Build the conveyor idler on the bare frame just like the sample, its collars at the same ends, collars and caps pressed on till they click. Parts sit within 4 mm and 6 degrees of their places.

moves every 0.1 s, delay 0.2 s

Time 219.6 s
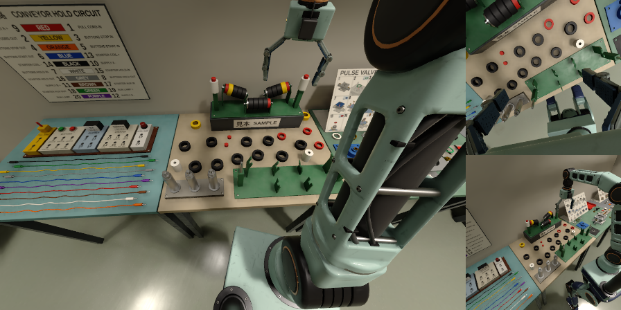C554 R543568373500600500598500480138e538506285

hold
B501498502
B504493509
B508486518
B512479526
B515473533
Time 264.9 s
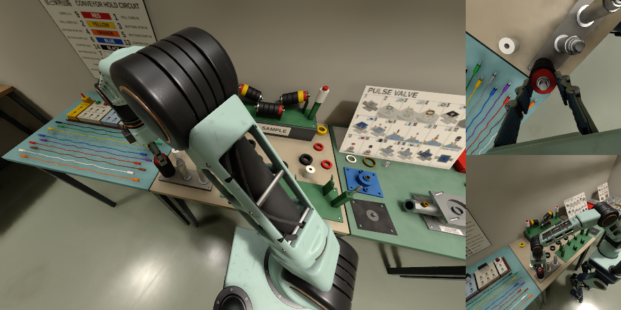C554 R424628342499600500567501426046e485525288

R500499500
R500494500
hold
R500494500
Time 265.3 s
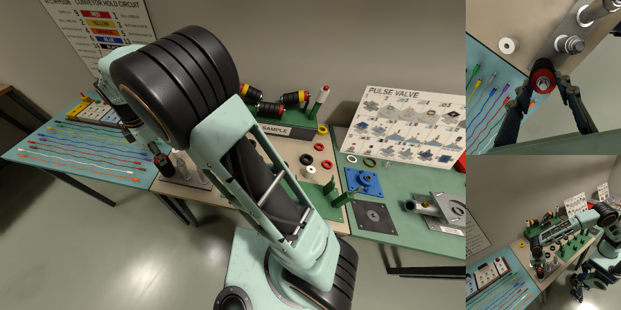C554 R425628341500600500567500426046e487525287

hold
hold
R500498500
R500500500500500500537
hold
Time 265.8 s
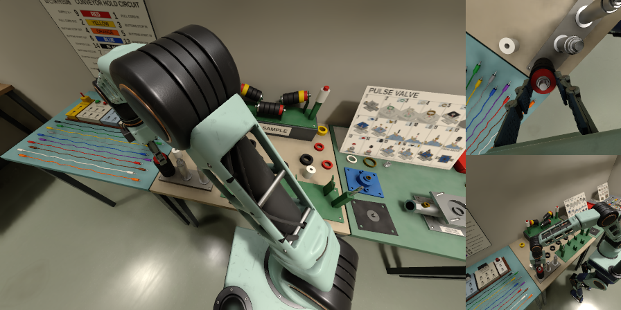C554 R425627341500600500567500426046e487525287

R501499500
hold
hold
hold
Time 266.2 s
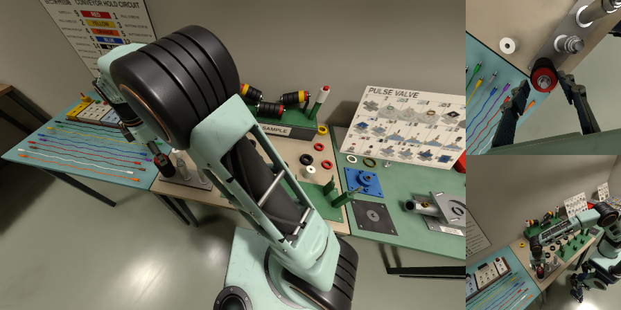C554 R425627341500600500567500426066e486525288

R500501499
R497502498503500497500
R495505496507500493500
R494509495510500489500
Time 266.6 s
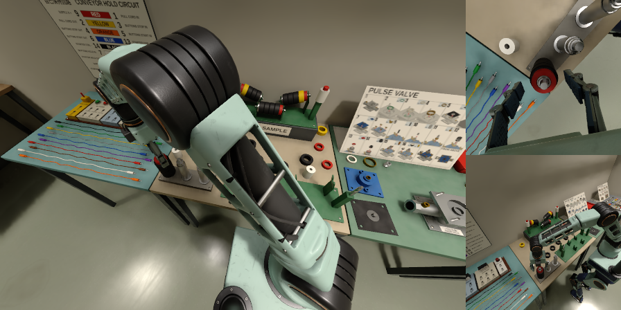C554 R425628341500600500567500426084e486525288

R495512496512500487500
R496514497512500486500
R496515497513500486500
R497516498513500486500
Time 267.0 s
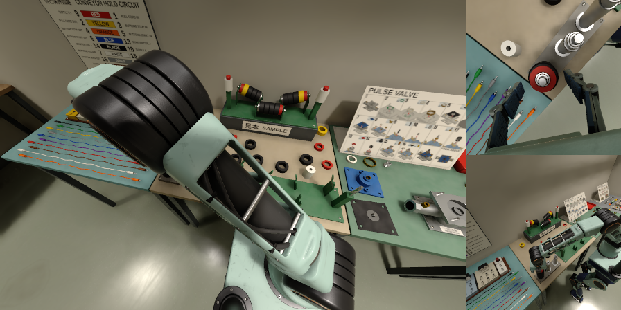C554 R423631339515598513567500426084e478529281

R498515499513500486500
R500516500513500486500
R500516500513500486500
R502515502512500486500
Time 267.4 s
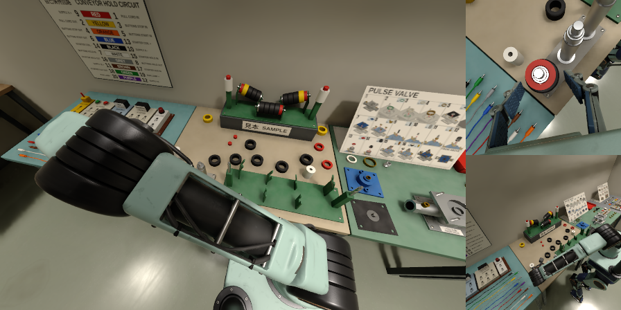C554 R422638339535589531567500426084e466541274

R504513504512500486500
R505510505510499489500
R505505504507499492500
R504501503504500496500
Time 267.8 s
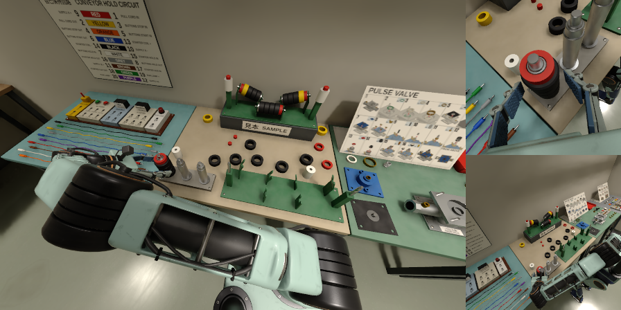C554 R423644339552572546567500425084e456557268

hold
hold
hold
R500501499
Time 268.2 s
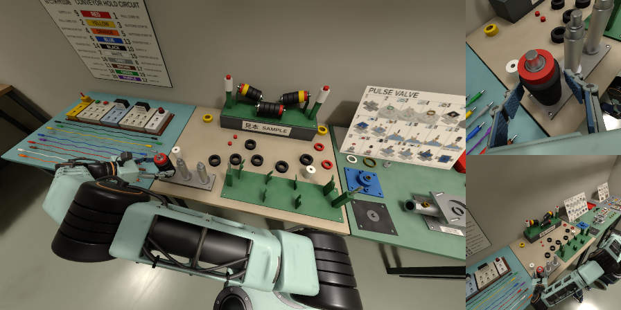C554 R424646341557564551567500426084e454562267

R501502498500500500460
R501501498500500500460
R500500499500500500460
R500500500500500500460
R500500500500500500460
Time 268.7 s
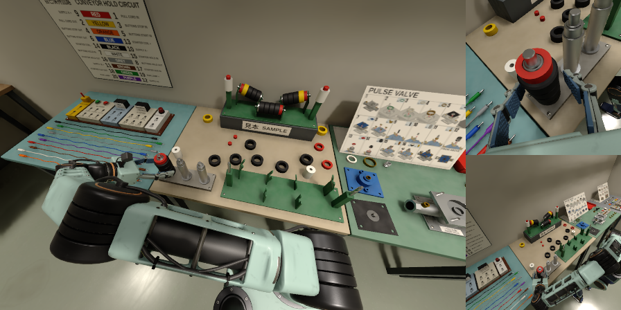C554 R424646340557564551567500426076e454562266

R500500500500500500490
R500500500500500500490
R500500500500500500490
R500499500
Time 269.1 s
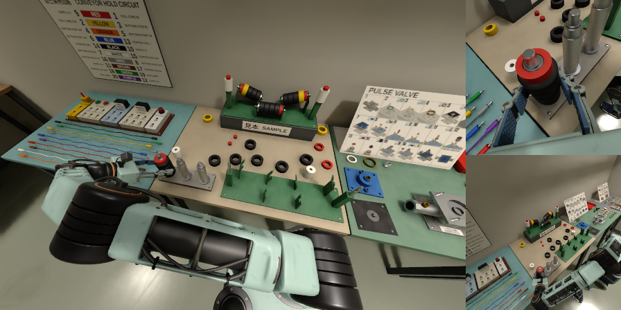C554 R424646340557564551567500426058e454562266

R500490500
R501480502
R504475509498502502500
R507474517496504504500
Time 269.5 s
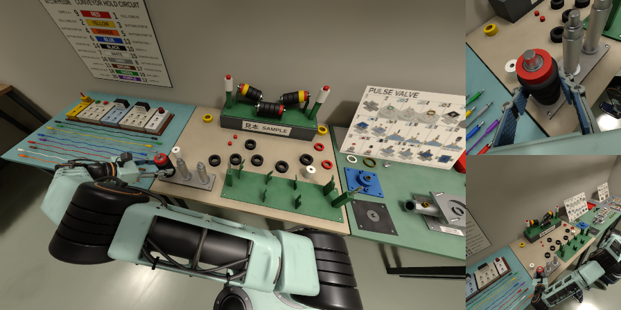C554 R425645340557564551567500426058e454561266

R516473527494506507500
R526471531493508510500
R536471530492509512500
R541475525492509512500
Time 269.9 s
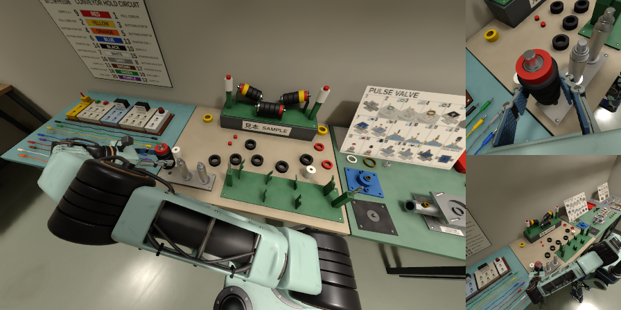C554 R428635347555571544563499422058e459553272

R545479519493509512500
R549482514493509512500
R551485509493509512500
R552487506494509512500
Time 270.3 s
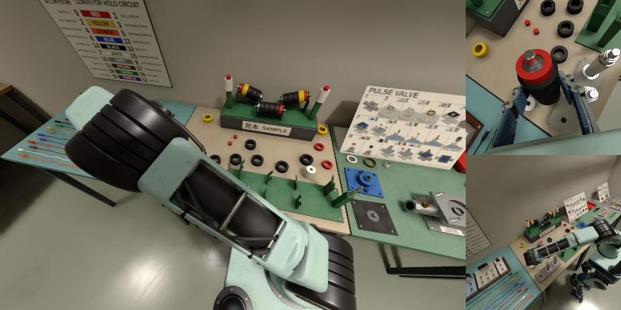C554 R445625359545585527552500414058e473535282

R552490503494509513500
R554491500494509513500
R555493496495509513500
R553495493496509513500
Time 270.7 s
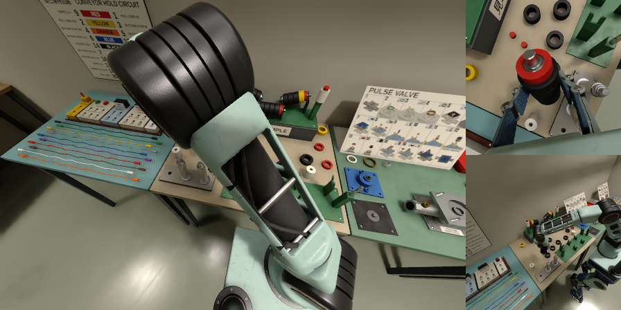C554 R468620362529595513540500408058e492520285

R553496491496509513500
R554498490496509514500
R553499487496509514500
R550500484497509514500
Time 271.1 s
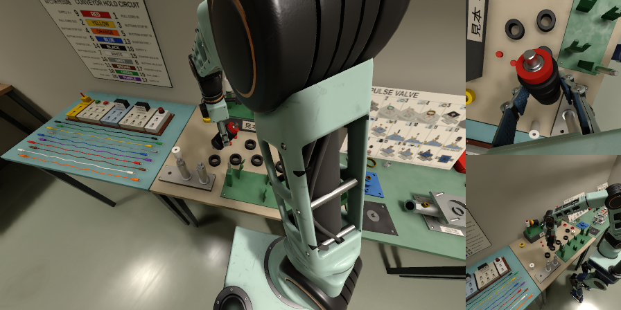C554 R492619360510599503527501404058e511510284

R550502480498509514500
R550504477498509514500
R546505475498508514500
R545507472499509514500
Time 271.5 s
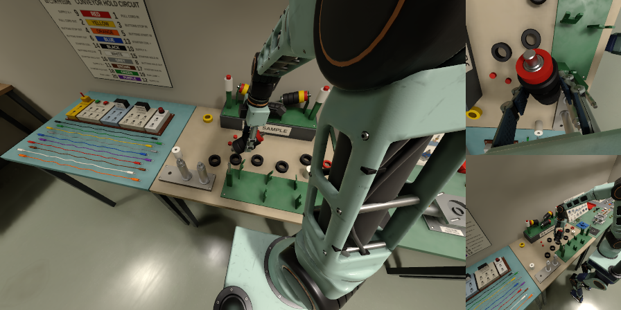C554 R515620354486599499513501401057e527505279

R541508468499509514500
R538510464499508514500
R533512460500508514500
R527514455501508514500
